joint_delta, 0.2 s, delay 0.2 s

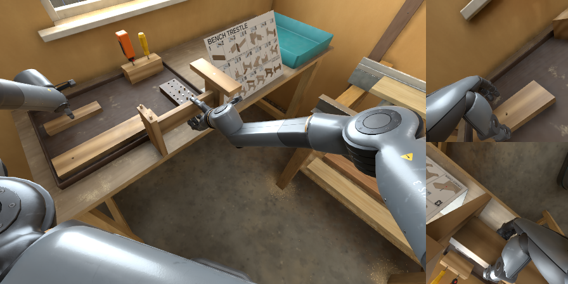R joints 83 12 -112 67 6 -10 -81, 623 246 947, 54 84 -2, 0 -2 -100, 63, tips 17 7 124, 27 87 125, 6 87 125, -16 87 121. L joints 66 84 -122 62 80 -19 76, 509 758 904, 1 1 -100, -55 -84 -1, 67, tips 17 -5 124, 27 -88 125, 6 -89 125, -16 -89 121. Torso joints 719. Base. Camera 120 21 1465, 57 17 -80, 29 -96 0

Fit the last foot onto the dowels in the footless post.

R499496499495502504500485t505549486i501473497m497484497r496494500 L459461506460502523519501t500500500i501500500m500499500r500500500 B500500500
